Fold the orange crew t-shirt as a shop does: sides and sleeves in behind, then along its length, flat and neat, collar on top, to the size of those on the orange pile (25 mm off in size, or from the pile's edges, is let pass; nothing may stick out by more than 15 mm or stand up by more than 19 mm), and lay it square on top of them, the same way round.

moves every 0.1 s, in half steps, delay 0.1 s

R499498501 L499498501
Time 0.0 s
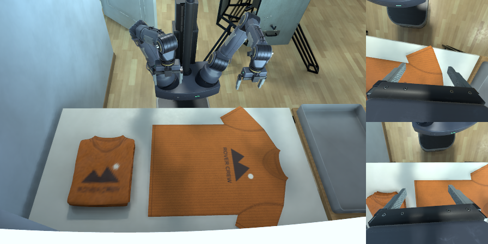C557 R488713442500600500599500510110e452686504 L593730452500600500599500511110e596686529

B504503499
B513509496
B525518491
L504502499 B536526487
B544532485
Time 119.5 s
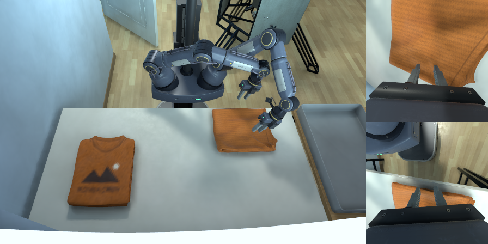C557 R594763460478597495596523519034e531689473 L605762405459591491589542518034e609670475

R476496502504502499500 L501496504508502497500
R452494501507502496504 L507494507515504495503
R433490497506502494500 L509494505513504493500
R431490494503502494506 L507494507503502491506
R426490493501502493500 L510492510498502490500
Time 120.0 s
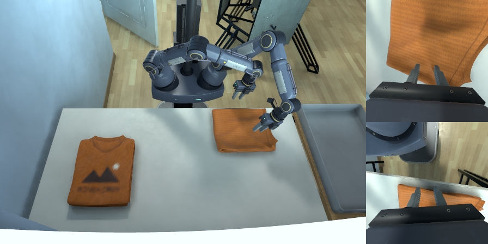C557 R584762460481598499596519519034e523681470 L607762406462592499591538519040e609671473

R422492489500504492509 L509492511500502489500
R419492483500504492500 L507496513500502489500
R418492479500504492500 L506494514500502489505
R418494479500502492500 L506494517500502486500
R417494476500502492505 L502496518500502486503
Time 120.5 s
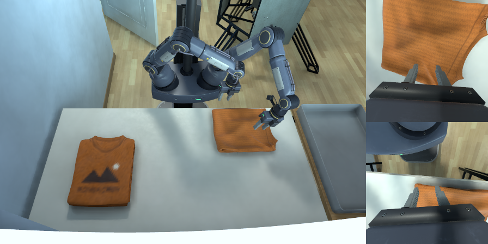C557 R564760455488599500598511516043e503668467 L609761409471596499594529517045e607668476

R417496468500504492500 L501498525500502486500
R414498459501504490503 L498500534500504486503
R408500448500504489500 L494498544498504484500
R410498438500504489503 L490498554498504484500
R421498429500504492500 L484498560500504486500
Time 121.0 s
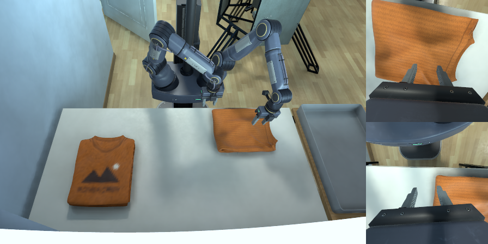C557 R542760444498600500599502513054e482660466 L609761417484599499598516515051e603663482

R436498425500504492500 L483500561501504484505
R462500422500504489500e460512473 L480500556501506484500
R481500421500504489505 L474498553501506484503
R498502415500504489500 L461498549500504486500
R505502411500504489500 L449500548500504486500
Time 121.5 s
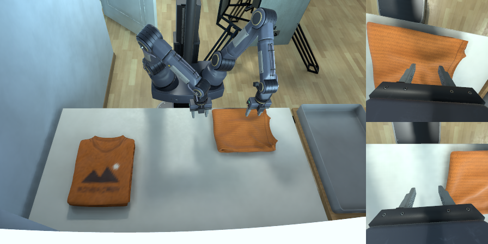C557 R531760424507600501599493509059e468662460 L603761431498600500599502510059e599658495

R508504411498504490500 L436502544501504484500
R511506413500502492503 L429502540503504486503
R513508423500502492500 L427502533501504487500
R514508433500502492500 L427504527500504489500
R517508447498504493500 L428506520501504490500
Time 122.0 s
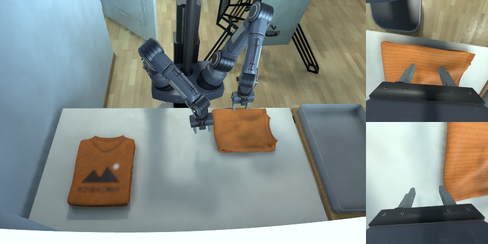C557 R534762401516599501599484507062e470670449 L587762441511599500599489507062e596656501

R523510459498502493500 L432508515501502490500
R530514465500502494500 L432512513501502493500
R536516471500502494500 L435514510501502493500
R545516476499502496500 L438516510501502493500
R545516479499502496500 L441516507500502494500
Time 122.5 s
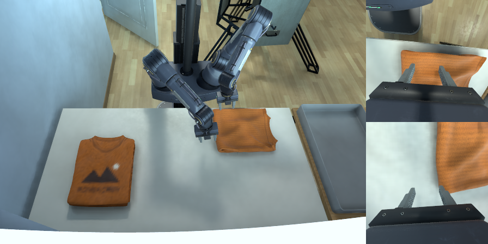C557 R541765391521598501598479505062e475678441 L569765444519598501598481504062e593656493

R546516484500502497500 L442518505500502497500
R544516489500502497500 L446518504500502497500
R541514495500502497500 L452516504500502497500
R534512496 L458514504500502497500
R521506498 L473508502
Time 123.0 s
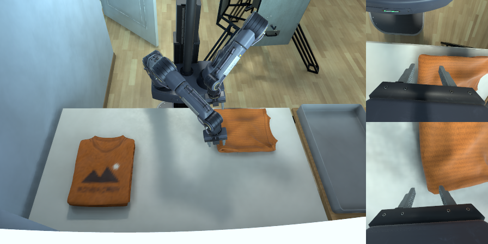C557 R553770387523597501597477503062e484685437 L555769445523597500597477503062e586657481

hold
hold
hold
hold
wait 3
R499514501 L499514499
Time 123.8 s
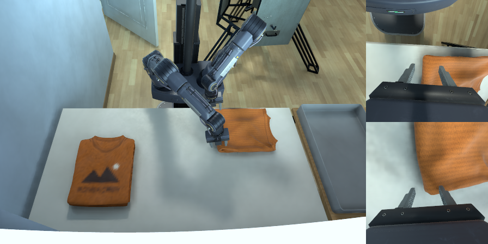C557 R555770387523597501597477503062e487686436 L553770445523597501597477502062e583658478

R500530500 L497530497
R500538500 L499538499
R500532500 L499532501
R499524501499500501500 L497524503
R499520501 L499520501
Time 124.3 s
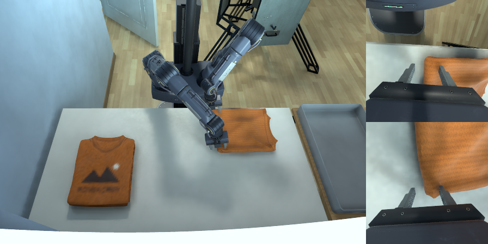C557 R555777387523597501597477503062e488689435 L553777444523597501597477502062e581660472

R500512503 L499514501
R500506503500500500496 L500506503500500500495
R501502501500500497500 L501504501
R503502503501500496491 L504504501500500497491
R506502503500500494500 L506504503500500494500
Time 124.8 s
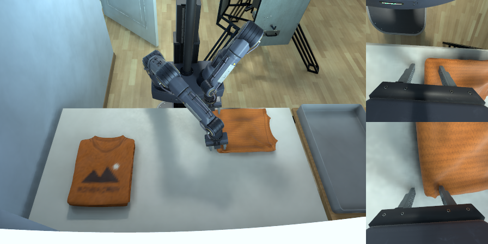C557 R555780387523597500597477503062e488690434 L553780444523597500597477502062e579660470

R507502501500500494496 L507504501501500493486
R507502501500500494500 L509502503501500493500
R507500501501500493495 L508502500500500492496
R510502501500500492500 L510502501500500492500
R507500501500500492495 L510502501500500492495
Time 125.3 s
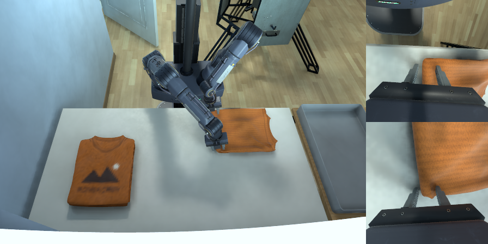C557 R556780387527596501596473503045e487691433 L554780444527596501596473502045e578661469

R510502501500500492500 L510502501500498492500
R507500501500500492495 L510502501500498489495
R510502501500500489500 L510502501500500489500
R507500501500500489495 L510502501500500489495
R510502501500500486500 L513502501500500486500
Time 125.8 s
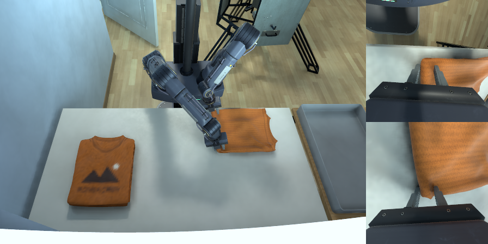C557 R557780387533594501594467502035e484691432 L555780444533594501594467502035e575661467

R510500501500500486495 L510502501500500486495
R507502501501500484500 L510502501500500483500
R507502501500500483495 L507502501500500483496
R507502501500500480500e460518484 L510502501501500479500
R510500501500500477490 L510502501501500479490
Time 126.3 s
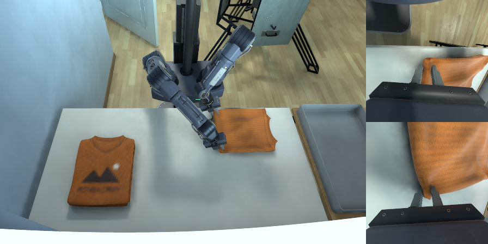C557 R559780387545589501589455502022e478692430 L557780444545589501589455502022e569663464

R510500501500500480490 L513500501501500479490
R509494503500500483493 L509494503500500483494
R506496503500500492493 L506496503498500490494
L501498501500500497494
R501502501500500500500 L499498501500500500495
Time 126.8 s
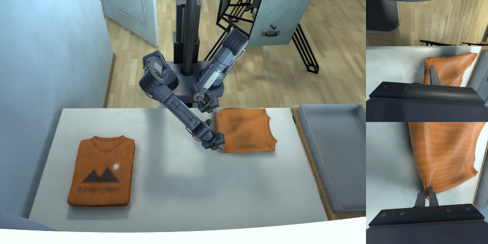C557 R561779387558582501582442502008e470696427 L559779444558581502581442502011e562665461

L499500501
hold
hold
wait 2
R501488501500500503500 L501488501499500504500
R501474501500500506500 L504476501499500507500
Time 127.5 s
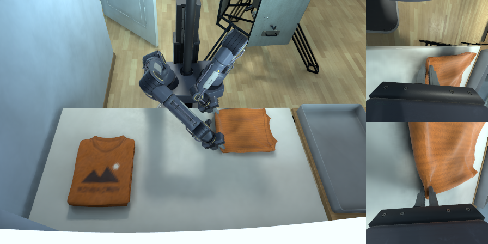C557 R561779387558581501581442502008e470696427 L559779444559581502581441502007e562665461

R504462501499500510500 L506464503499500510500
R506456503500500511500 L506456503500500511500
R507450501499500513500 L509452503500500511500
R506448500500500514500 L509448503500500514500
R507446501500500517500 L507448501500500517500
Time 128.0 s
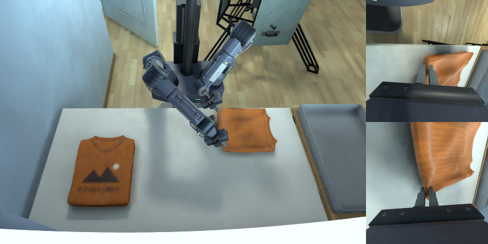C557 R562770387551586501586449502008e475690431 L561770444551586501586449502007e572659471

R507444501499500518500 L508446500499500518500
R509444503498500520500 L509446503499500518500
R507446501499500521500 L507444501499500521500
R507446501500500523500 L507444501499500521500
R507446501499500521500 L507446501500500520500
